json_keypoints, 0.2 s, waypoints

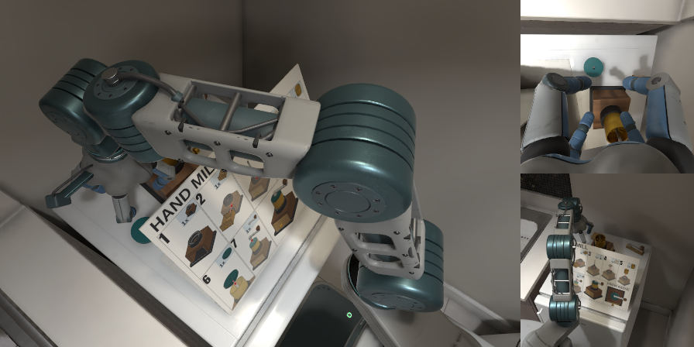R 665 66 165, 19 0 -98, 68 -72 13, 78, tips 0 -49 158, 48 0 157, 0 48 157, -48 0 157. Base. Camera 335 161 696, 25 -42 -87, -82 -57 5
{"arm": {"points": [642.8, 66.3, 283.1, 632.1, 101.7, 159.0, 698.4, 31.2, 171.6], "thumb": [0.0, -48.5, 157.6], "index": [48.1, 0.0, 157.2], "middle": [0.0, 48.1, 157.2], "ring": [-48.2, 0.0, 157.0]}, "base": [0.0, 0.0, 0.000]}

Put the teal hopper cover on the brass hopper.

{"arm": {"points": [635.6, 89.7, 238.1, 623.9, 125.3, 114.1, 690.8, 55.2, 126.0], "index": [47.7, 0.0, 157.1], "middle": [0.0, 48.5, 157.1], "ring": [-48.4, 0.0, 156.9]}, "base": [0.0, 0.0, -0.001]}
